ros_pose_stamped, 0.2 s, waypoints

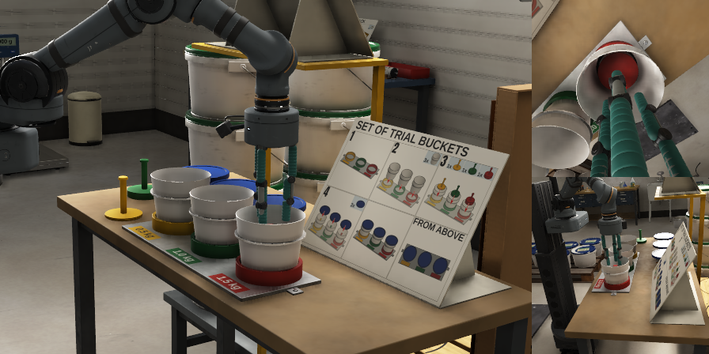R 460 -448 129, 1 0 -100, 0 -100 0, 45. Base. Camera -443 -1768 606, 54 80 -25, 83 -56 2
pose: {position: {x: 0.4604, y: -0.4483, z: 0.1294}, orientation: {x: -1.000, y: 0.000, z: -0.003, w: 0.000}}
gripper: {position: 0.0446}
base: {forward: 0.0000, left: 0.0000, turn_left: 0.000}

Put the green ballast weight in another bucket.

pose: {position: {x: 0.4617, y: -0.4322, z: 0.1679}, orientation: {x: -1.000, y: -0.001, z: -0.002, w: 0.000}}
